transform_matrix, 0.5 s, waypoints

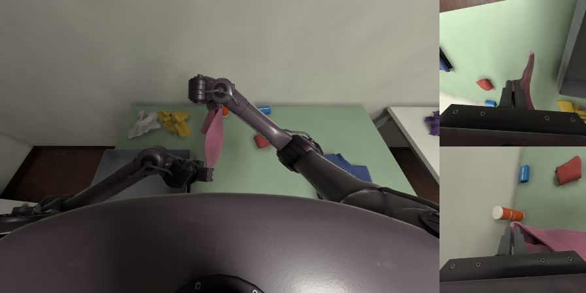R 615 4 383, 62 -30 -72, -78 -24 -58, 4. L 305 50 266, 28 -34 -90, 20 94 -29, 3. Base. Head 0 62. Camera 119 2 856, 47 0 -88, 0 -100 0
right matrix: 0.000 -0.781 0.625 0.615 -0.926 -0.236 -0.295 0.004 0.378 -0.578 -0.723 0.383; gripper: 0.004
left matrix: -0.937 0.202 0.285 0.305 0.100 0.936 -0.336 0.050 -0.335 -0.286 -0.898 0.266; gripper: 0.003
base: 0.000 0.000 0.000
head: 0.001 1.082

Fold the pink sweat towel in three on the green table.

right matrix: -0.197 -0.836 0.512 0.620 -0.968 0.083 -0.238 0.019 0.156 -0.543 -0.825 0.355; gripper: 0.000
left matrix: -0.978 0.210 0.022 0.279 0.190 0.922 -0.338 0.096 -0.091 -0.327 -0.941 0.318; gripper: 0.000
